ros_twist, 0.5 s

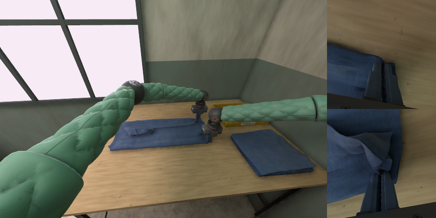R 700 -212 16, 1 0 -100, 23 -97 0, 3. L 911 -161 17, 0 -1 -100, 24 -97 1, 4. Base. Head 8 35. Camera 152 8 633, 81 11 -58, 14 -99 0

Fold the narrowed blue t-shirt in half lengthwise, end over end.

right_twist: {linear: {x: -0.006, y: 0.025, z: 0.024}, angular: {x: -0.02, y: 0.00, z: 0.00}}
right_gripper: {position: 0.006}
left_twist: {linear: {x: -0.005, y: 0.026, z: 0.023}, angular: {x: 0.00, y: 0.00, z: 0.00}}
left_gripper: {position: 0.005}
cmd_vel: {linear: {x: 0.000, y: 0.000}, angular: {z: 0.000}}
head: {pan: 0.00, tilt: 0.00}
